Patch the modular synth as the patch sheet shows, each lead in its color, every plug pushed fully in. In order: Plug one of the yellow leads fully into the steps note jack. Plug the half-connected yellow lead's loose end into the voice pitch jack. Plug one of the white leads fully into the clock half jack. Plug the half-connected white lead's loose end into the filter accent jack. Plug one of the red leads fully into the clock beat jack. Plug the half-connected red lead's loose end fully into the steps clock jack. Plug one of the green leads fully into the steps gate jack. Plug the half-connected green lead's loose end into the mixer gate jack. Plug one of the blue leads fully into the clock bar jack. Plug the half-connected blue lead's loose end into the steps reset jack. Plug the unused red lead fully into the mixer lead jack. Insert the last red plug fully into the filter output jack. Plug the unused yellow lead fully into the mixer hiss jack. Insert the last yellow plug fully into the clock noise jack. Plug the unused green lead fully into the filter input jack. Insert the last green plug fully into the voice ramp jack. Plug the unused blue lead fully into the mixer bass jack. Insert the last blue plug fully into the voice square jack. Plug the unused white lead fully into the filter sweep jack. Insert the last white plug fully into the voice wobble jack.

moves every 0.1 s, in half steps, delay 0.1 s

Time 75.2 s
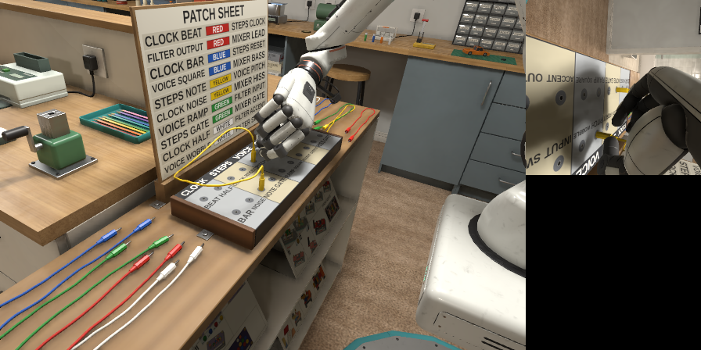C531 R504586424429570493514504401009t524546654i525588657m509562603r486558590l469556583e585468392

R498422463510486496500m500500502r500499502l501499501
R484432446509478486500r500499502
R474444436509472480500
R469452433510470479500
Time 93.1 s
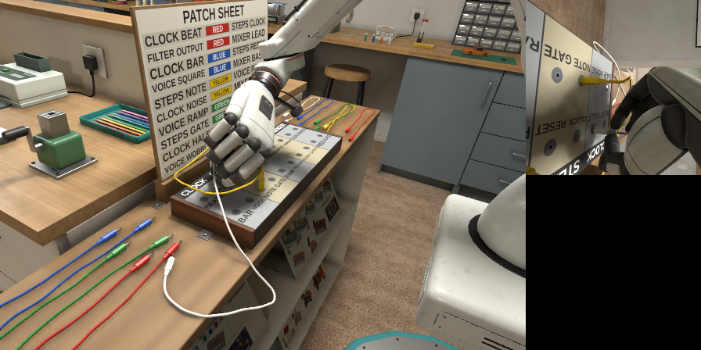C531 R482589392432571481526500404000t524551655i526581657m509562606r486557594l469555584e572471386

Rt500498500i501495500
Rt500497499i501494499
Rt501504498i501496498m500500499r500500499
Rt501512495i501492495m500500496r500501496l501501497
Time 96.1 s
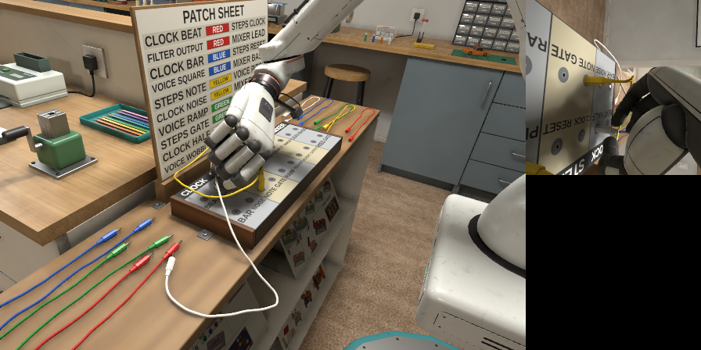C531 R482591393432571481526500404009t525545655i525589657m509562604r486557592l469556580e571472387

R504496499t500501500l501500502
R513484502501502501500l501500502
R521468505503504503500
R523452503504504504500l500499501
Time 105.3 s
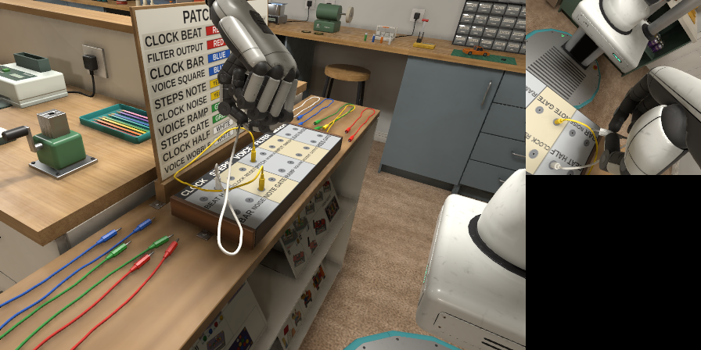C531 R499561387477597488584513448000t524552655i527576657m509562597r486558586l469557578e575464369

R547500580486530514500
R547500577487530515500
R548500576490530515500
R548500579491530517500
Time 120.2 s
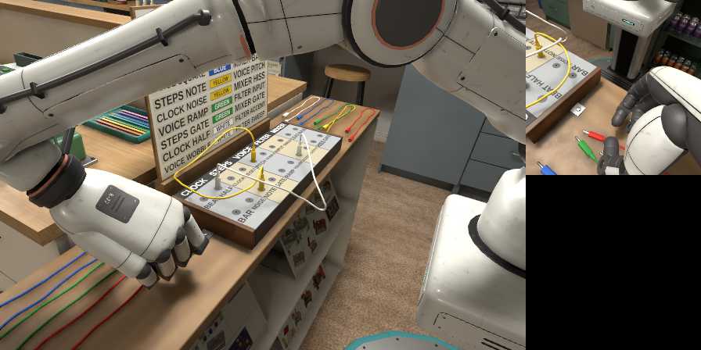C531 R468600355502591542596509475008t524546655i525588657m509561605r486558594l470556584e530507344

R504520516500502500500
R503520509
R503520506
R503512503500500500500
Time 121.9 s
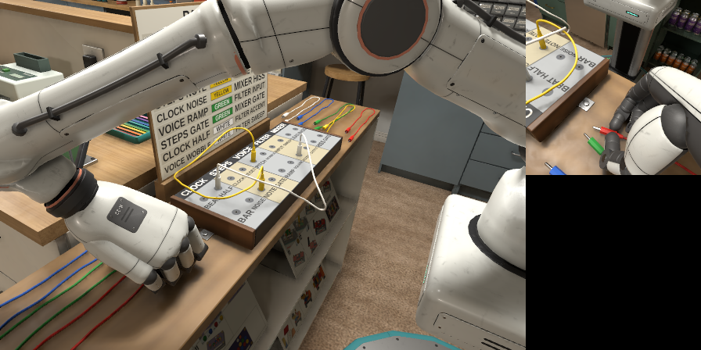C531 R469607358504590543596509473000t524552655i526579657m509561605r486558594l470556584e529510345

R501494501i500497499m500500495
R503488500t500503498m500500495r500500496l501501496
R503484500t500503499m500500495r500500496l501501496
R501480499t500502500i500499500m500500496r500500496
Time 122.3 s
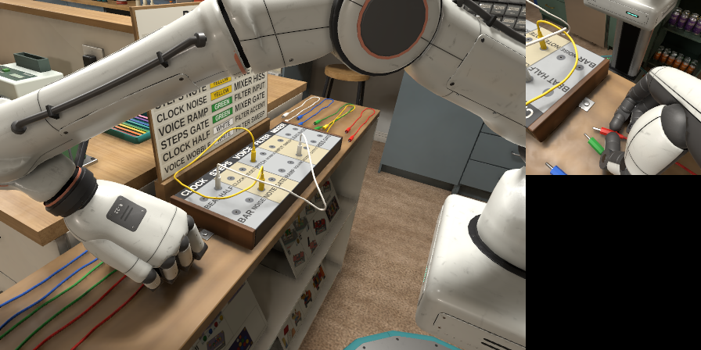C531 R469606358504590543596509473000t524553654i526578656m509562600r486557590l470556580e529509345

R501478496m500501497r499501497l500501498
R500476492
R499478490i501498499
R497482491
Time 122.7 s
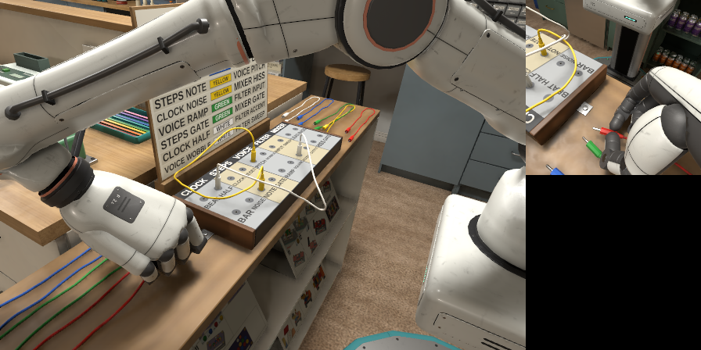C531 R468601357503590543596509473000t524553655i526579657m509562596r486558586l470557577e530507345

R500490497
hold
hold
R500478483496500504500t501503499i500497499m500500501
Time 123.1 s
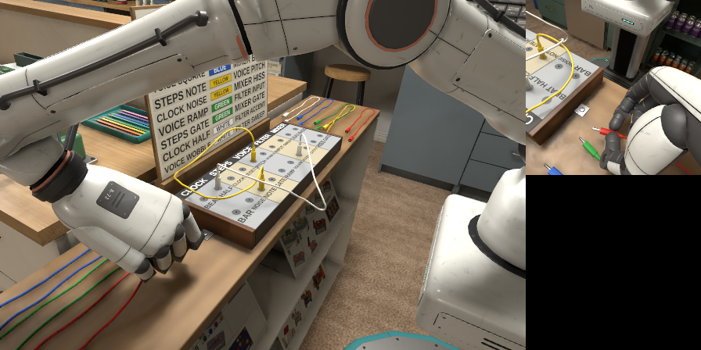C531 R468599356504590543596509473000t524553655i527579657m509563596r486558586l470557577e530507344

R499456465491498508500t501504498i500496498m500500499r500501498l500500499
R505436453484498512500i500495498m500500497r500501497l500501498
R514434454477502511500m500500496r500501497l500501497
R533450474472510508500t501505497i501495497m500501496r500501497
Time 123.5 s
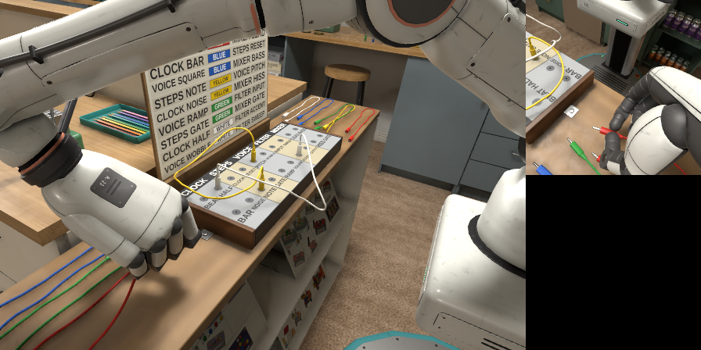C531 R467592349498593537596513474000t525553655i526578657m509563595r486559584l469558576e534500343

R550474500469518502500t501506497i501494497m500501497r500501497l500501498
R555484517467522501500t501507497i501493496l500501498
R551486518467522501500t501508496m500501498r500502498
R552484517469524502500t501509496i502492495
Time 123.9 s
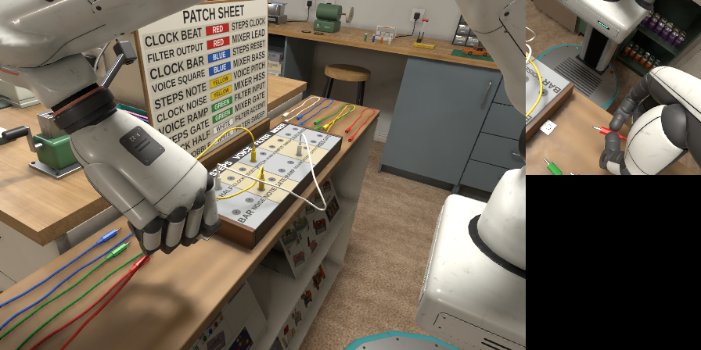C531 R477584346496599514591509459000t525553655i526578657m509564590r486560581l469559573e546482352

R556480515469526505500
R559474512472528508500i502491495
R559468512474528508500
R552470517477528511500
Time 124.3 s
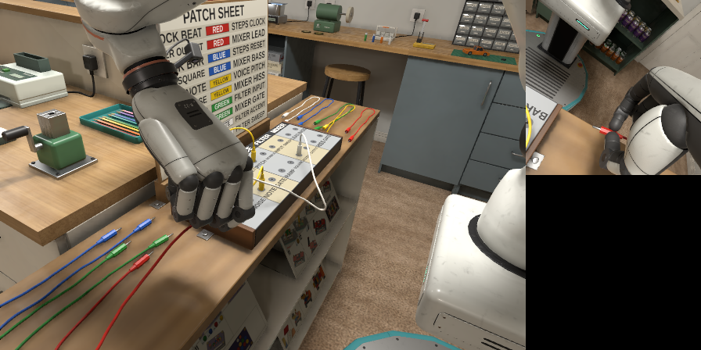C531 R489579348491599494580504440000t525553655i527578657m509564589r486561580l468560572e561470359

R541474522479528512500
R525482529480530514500
R509488536484530515500
R494492542487530515500
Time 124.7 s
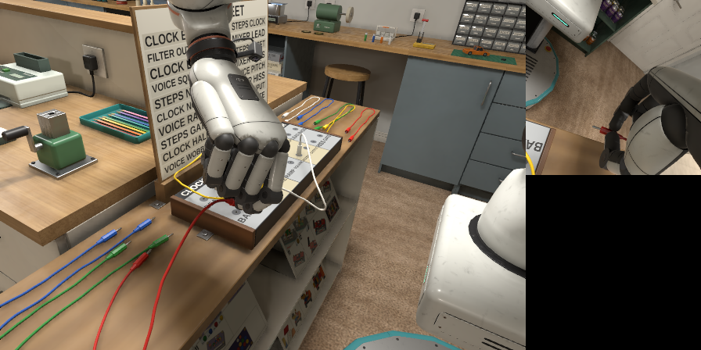C531 R495575351479596483567501425000t525553655i527578657m509564589r486561580l468560572e572464362

R481494549488530517500
R469500557490530518500
R462504562491532520500
R456504561494532520500
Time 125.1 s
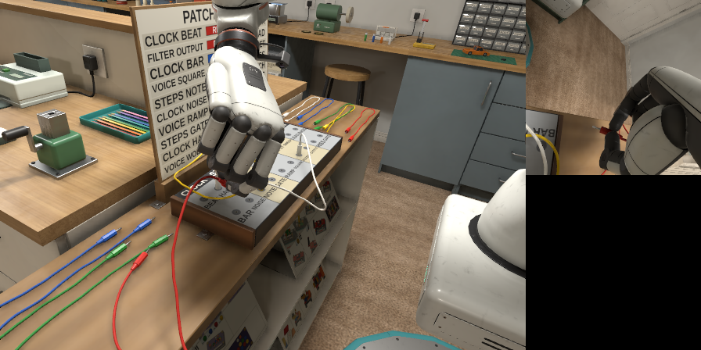C531 R488574363460590481544501410000t525553655i527578657m509564589r486561580l468560572e578463368

R454504564498530521500
R449506566498526521500
R449510560500524517500
R465526539500516508500
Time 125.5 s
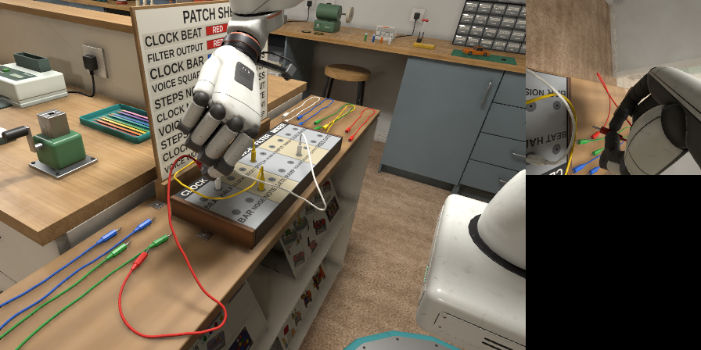C531 R478575376446583488526502403000t525553655i527578657m509564589r486561580l468560572e577464372

R484540518499508501500
R493546507497504497500
R499538501499502496500
R501522501500500497500t501508497i501493496r499500499
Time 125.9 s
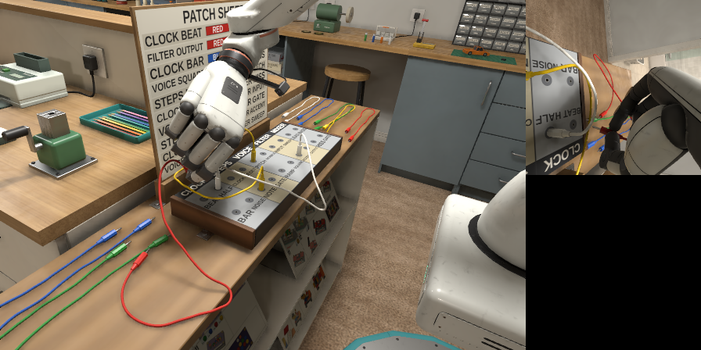C531 R472583382444582490518500402000t525553655i527578657m509564589r486561580l468560572e571468377

R503506500t501509496i501492495
Rt501508497i501493496
Rt501505498i501495498
Rt501504498i501496498
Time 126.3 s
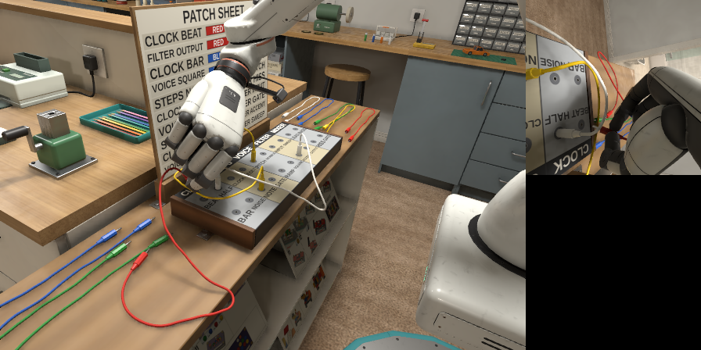C531 R472586382445583490518500402000t525554655i526578657m509564589r485561579l468560572e569469378

Rm500499501
R501498499r500500501
hold
hold
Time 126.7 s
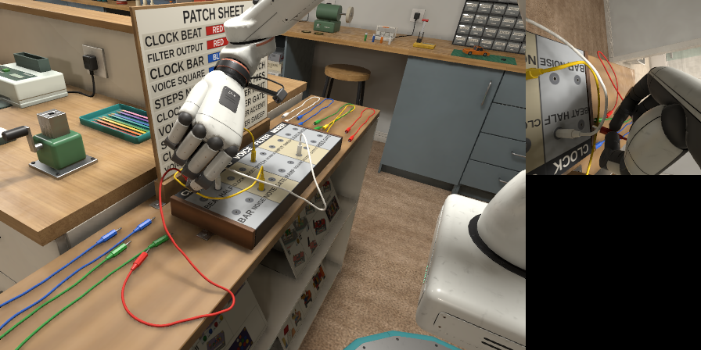C531 R472586382445583490518500402000t525554655i526578657m509563590r485561580l468560572e569469378

hold
R503502500498500507500
R504506501497500511500
R504506501497500511500
R504506501498500513500
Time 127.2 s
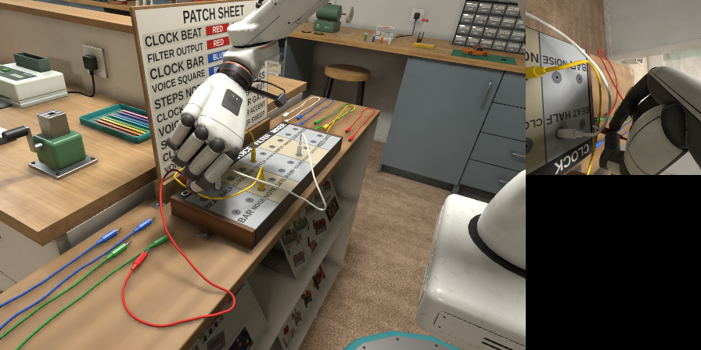C531 R472587382442581489518500402000t525554655i526578657m509563590r485561580l468560572e570469378

R503508500498500513500
R501508501498500510500
R501510501
R503510500
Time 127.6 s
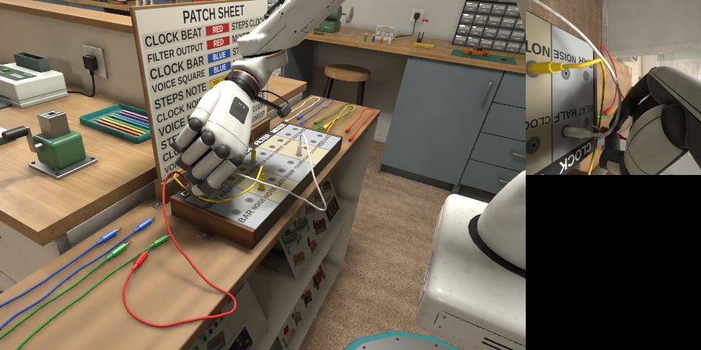C531 R472589382435575488518500402000t525554655i526578657m509563590r485561580l468560572e570470380

R503506500
hold
Rt501505498i501495497
Rt501506498i501494497r500500499
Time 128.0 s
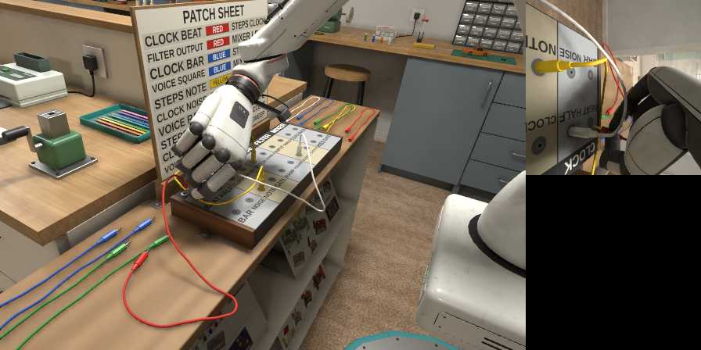C531 R472590382435575488518500402000t525554655i526578657m509563590r485561580l468560572e569470380

Rt501507497i501492496
R504500499t501508497m500501499
R506498500i502491495
R507498499t502509496
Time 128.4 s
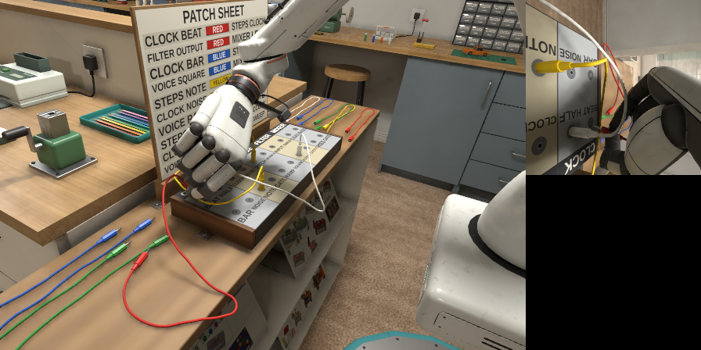C531 R472590382435575488518500402000t524554655i526578657m509564589r486561580l468559572e569470380

R508500500
R507500502t501507497i501492496r500501499
R507502502t501506497i501493496
R506504500t501505498
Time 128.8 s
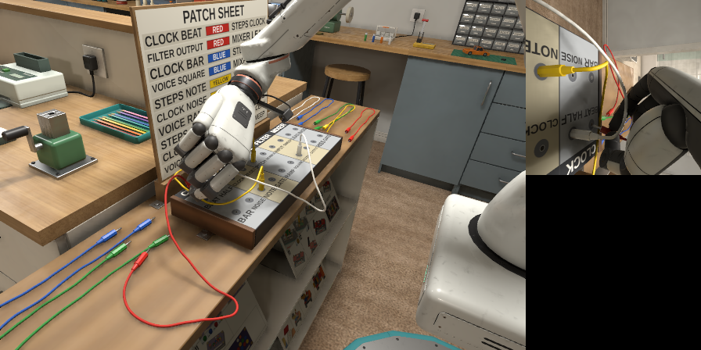C531 R473590383435575488518500402000t525554655i526578657m509564589r486561579l468559572e570470380

R508504500t501506497
R511504500499500501500t501507497i501492495
R516502502499500504500t502508497i501491495
R518500502498500507500i502491495
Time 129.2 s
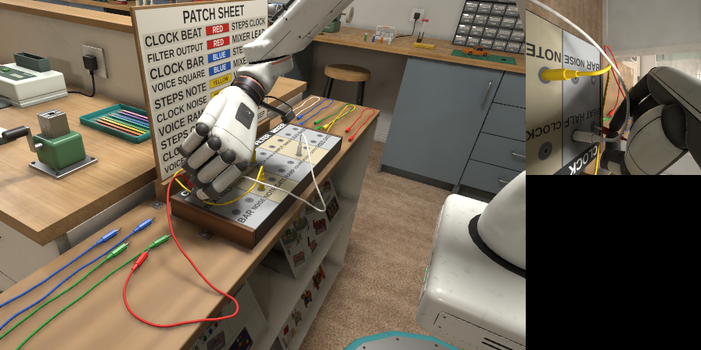C531 R474591383434575488518500402000t524554655i526578657m509564589r486561579l468560572e570470380

R517498503t502506497i501493496
R517500503499500504500t502504498i501496497
R516502502499500504500t501506497i501495497
R511502500500500503500t501507497i501494497
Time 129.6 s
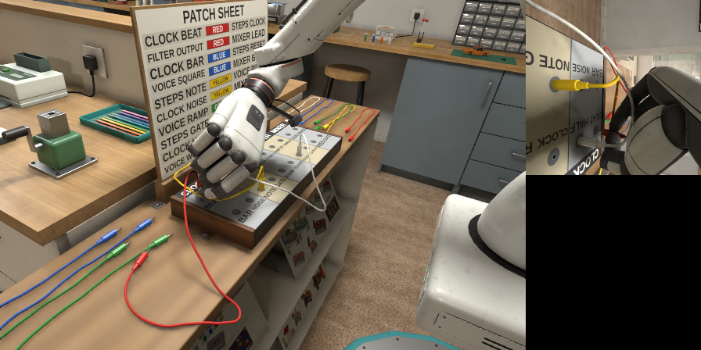C531 R477590383431571487518500402000t524553655i526578657m509564589r486561579l468560572e572469381

Rt501508497i501492497
Rt502508496i502492496
Rt502509496i502491495
Ri502490495
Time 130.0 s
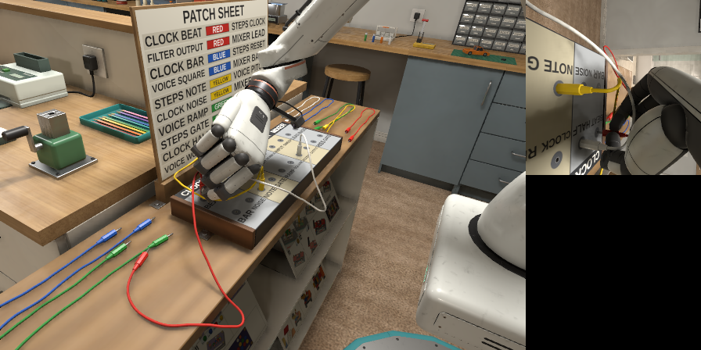C531 R478591383431571487518500402000t524554655i526579657m509564589r486561579l468560572e573468381

hold
R501500501t502512495i502488494
R501500504t503517491i503483490m500499501r500500501
R503502506t503518490i504482489
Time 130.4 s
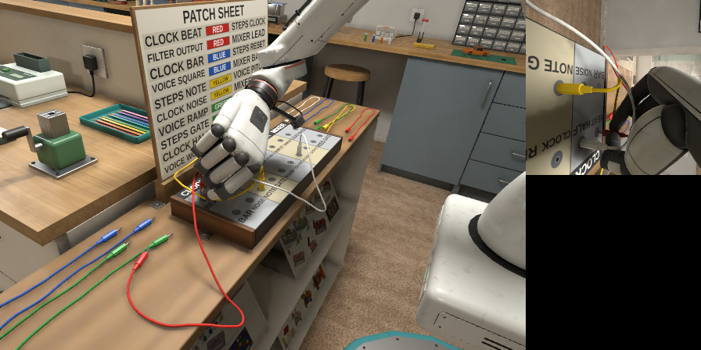C531 R478591383431571487518500402000t524554655i526579657m509564589r486561579l468560572e573468381

R501506504t503518490r499500500
R501510504m500500499r500500499
R501510501
R501510501
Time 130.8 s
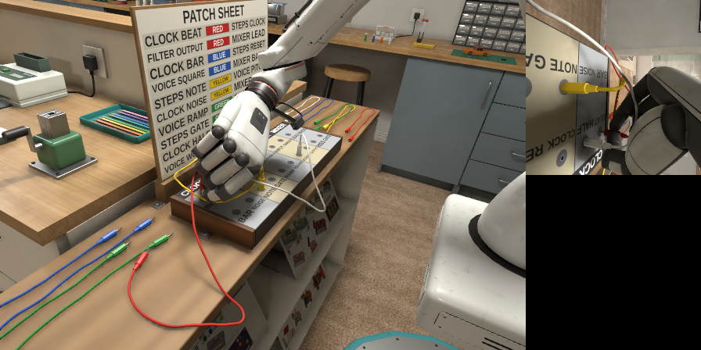C531 R478592384431571487518500402000t522555655i526579658m509564589r486561580l468560572e572469382

R500510500
R500512500
R501516501
R501516501
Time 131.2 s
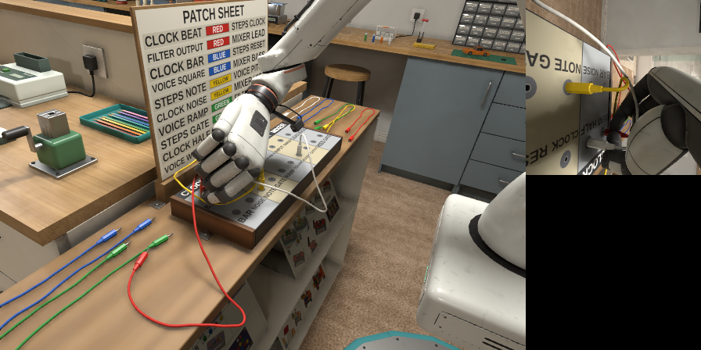C531 R478593384431571487518500402000t522555654i526579658m509564589r486561580l468559572e571470382

hold
hold
hold
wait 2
R501502501t504516492i504483490m500500502r500500501l501499501
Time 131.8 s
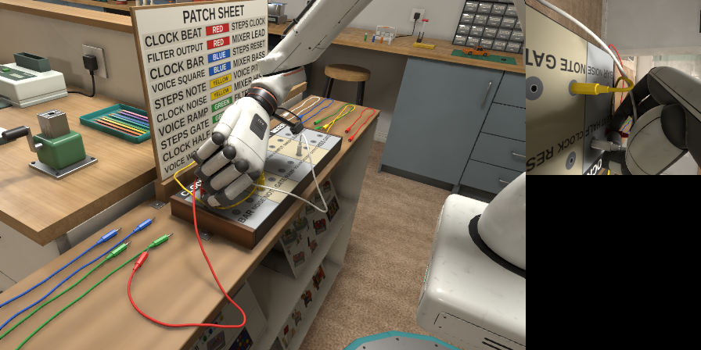C531 R478594384431571487518500402000t522555654i526579658m509564589r486561580l468559572e571470382

R501500501t503506496i502493494m500499507r500497504l501499502
R501500501t501495500i499504498m500497511r500496510l501498506
Rt500491501i494509498m499499509r500497512l501498507
Rt501490502i497509500m499500510
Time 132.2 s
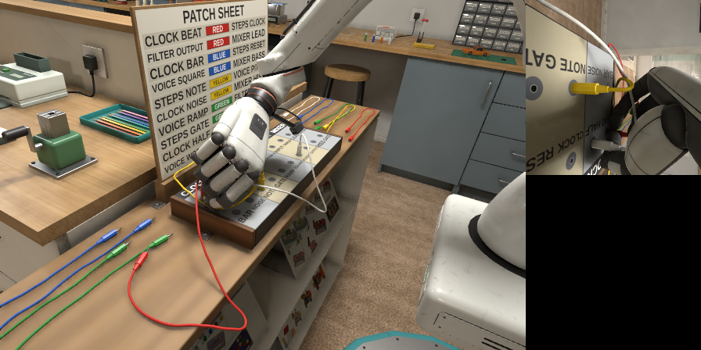C531 R478595384431571487518500402000t524553654i527581656m509561597r486557586l469558576e571470382

Rt500493501m499501510
Rt500498499i499501500m500501507r500500502l500500502
Rm500501506l500500502
Rm500501503l500500502
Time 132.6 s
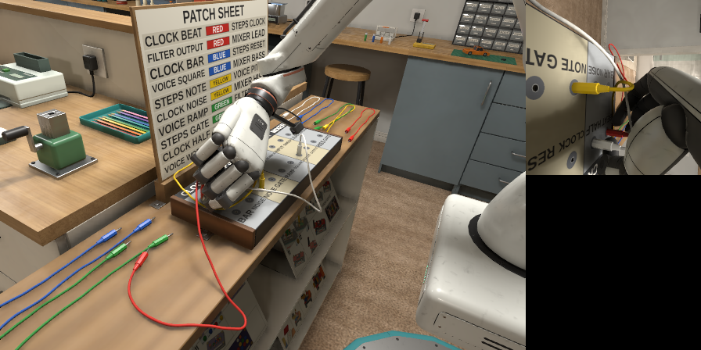C531 R478594384431571487518500402009t524545655i525589657m509562607r486557593l469557581e571470383

Ri500499500m500500499l500500502
hold
Rl501499502
Rm500500498
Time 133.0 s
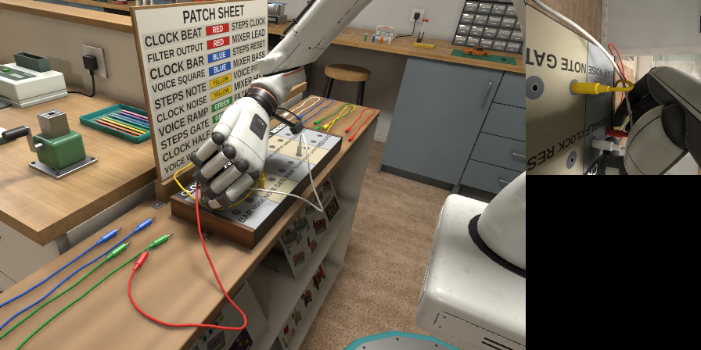C531 R478594384431571487518500402008t524545654i525588657m509562607r486557594l469556583e571470382

hold
hold
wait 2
R513482502501502501500
R521466502503504503500
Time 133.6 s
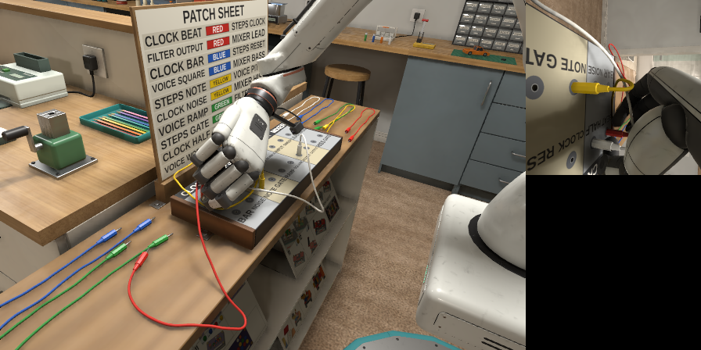C531 R478594384431571487518500402008t524545654i525587657m509562605r486557594l470556584e571470382

R527448502503504506500
R524436499504502507500
R529424486506496506500
R533416471503488503500t501501500
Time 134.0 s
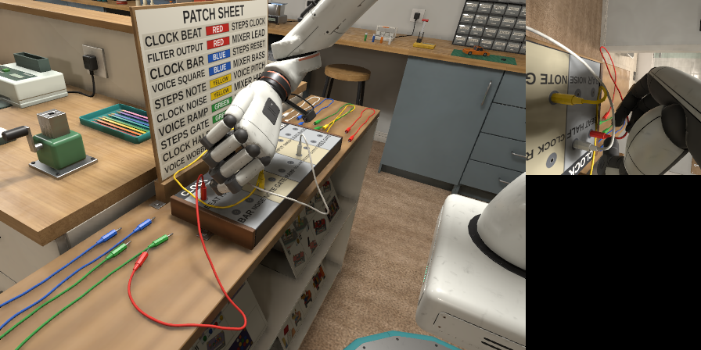C531 R482584385428568491515503401009t524545655i525587657m509562605r486557594l470556584e580464377

R529424455499478496500
R525440445497470489500
R517456445497466486500
R512464449499464484500
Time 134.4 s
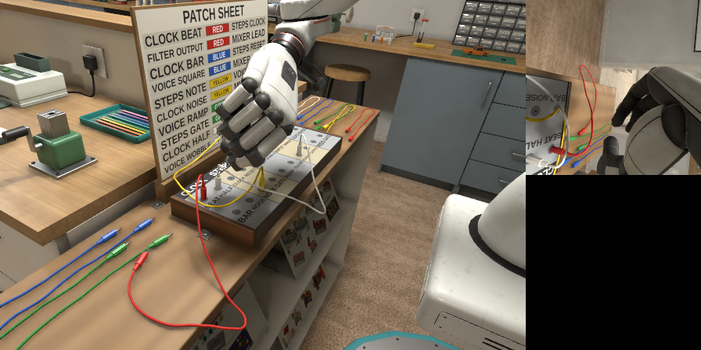C531 R489568375431570482529504404008t525546654i525587657m509562605r486557594l470556584e589459369

R509474455500466483500
R506480458503466483500
R506482458506466483500
R506484458506466483500
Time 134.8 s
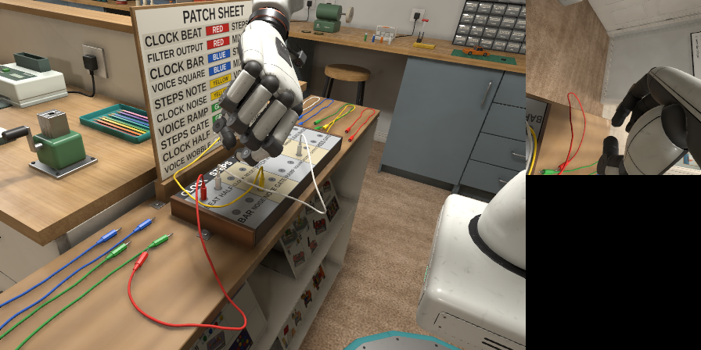C531 R492562364447578467553500415008t525546654i525587657m509562605r486557594l470556584e585460367

R506488458509468483500
R505496459510470482500
R504500460510470482500
R502508465512470483500
